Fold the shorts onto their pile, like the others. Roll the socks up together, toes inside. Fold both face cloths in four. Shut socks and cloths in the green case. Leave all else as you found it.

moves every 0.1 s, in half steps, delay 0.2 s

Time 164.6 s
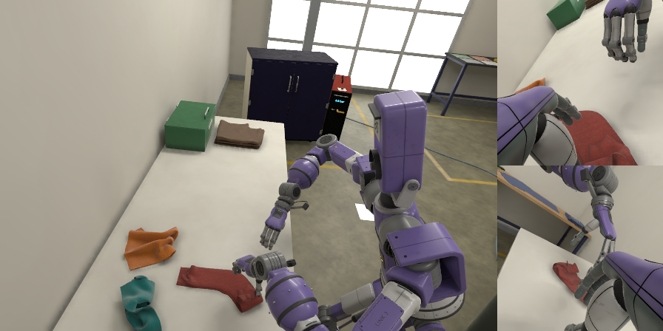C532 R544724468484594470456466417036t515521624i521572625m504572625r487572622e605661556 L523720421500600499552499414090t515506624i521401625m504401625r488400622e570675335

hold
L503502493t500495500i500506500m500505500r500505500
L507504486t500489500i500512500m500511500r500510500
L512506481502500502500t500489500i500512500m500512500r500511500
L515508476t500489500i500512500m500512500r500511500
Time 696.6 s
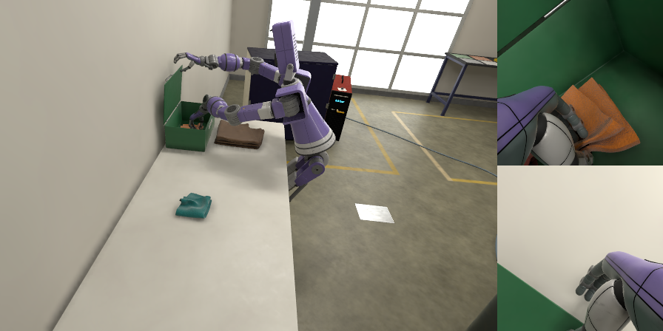C532 R404643751421556474447417483050t515514624i521579625m504579625r488580622e525641786 L436735724512599499599488495030t515475624i521431626m504431625r486430623e497678660

L500496500500500498500i500496500
Lt500498500i500502500
L500498500i501504501
hold
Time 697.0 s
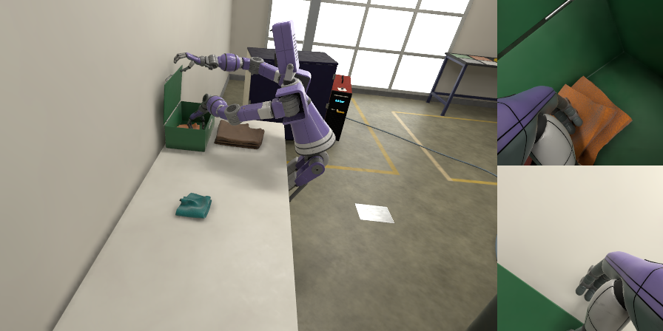C532 R404643751421556474447417483050t515514624i521579625m504579625r488580622e525641786 L436734724513599499599487495059t515489624i520414624m504418625r488418621e497677661

hold
L500500500500500498500i500501500
L498498500
hold
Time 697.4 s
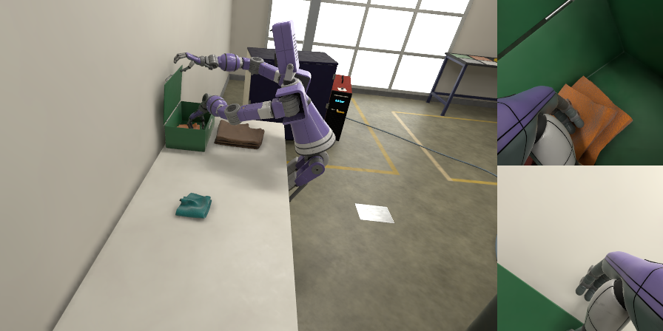C532 R404643751421556474447417483050t515514624i521579625m504579625r488580622e525641786 L436734724514599499599486495056t515488624i521417625m504418625r488418621e497677661

hold
hold
L500500500500500498500
L500498500
L500496500
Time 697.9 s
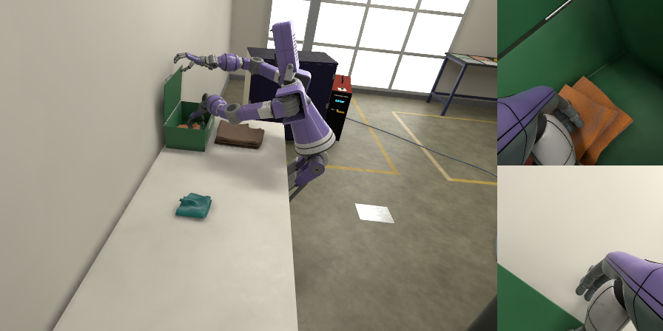C532 R404643751421556474447417483050t515514624i521579625m504579625r488580622e525641786 L436734724514599499599486495055t515488624i521418625m504418625r488418621e497677661

L500492500
L500486500
L498476500
L498470500501500504500
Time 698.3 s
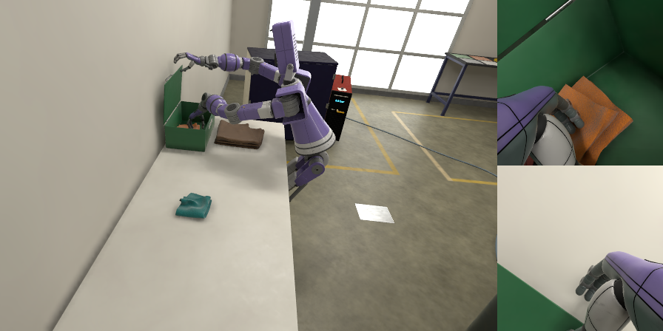C532 R404643751421556474447417483050t515514624i521579625m504579625r488580622e525641786 L436733724515599499599485495055t515488624i521418625m504418625r488418621e497676662

L494460499501500506500e489480486
L492456500502500508500
L490454500500498510500
L490462502500500510500
